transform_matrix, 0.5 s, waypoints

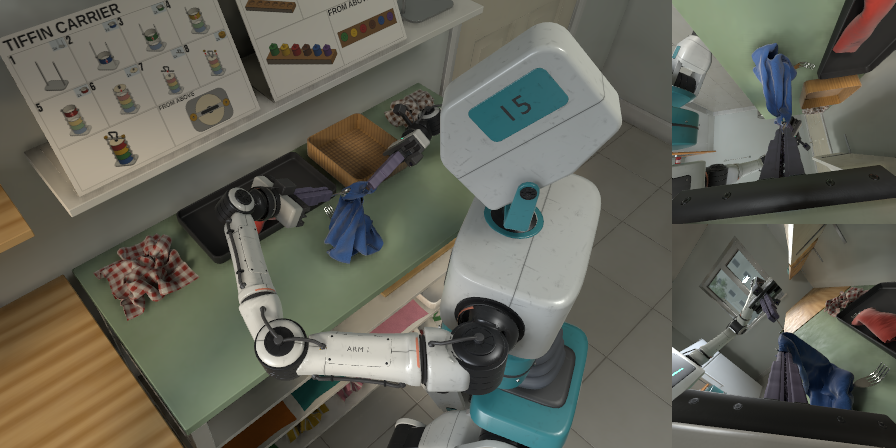R 411 -205 959, 23 97 -13, 59 -24 -77, 2. L 474 -68 1017, -32 -83 -46, 93 -37 2, 3. Base. Camera 51 764 1942, 29 -61 -74, -90 -43 0
right matrix: 0.778 0.587 0.226 0.411 -0.097 -0.243 0.965 -0.205 0.621 -0.772 -0.132 0.959; gripper: 0.002
left matrix: 0.187 0.930 -0.318 0.474 0.424 -0.368 -0.827 -0.068 -0.886 0.020 -0.463 1.017; gripper: 0.003
base: 0.000 0.000 0.000

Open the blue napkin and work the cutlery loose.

right matrix: 0.782 0.583 0.219 0.409 -0.078 -0.257 0.963 -0.211 0.618 -0.770 -0.156 0.954; gripper: 0.000
left matrix: 0.187 0.934 -0.305 0.480 0.427 -0.357 -0.831 -0.061 -0.885 0.026 -0.465 1.021; gripper: 0.000
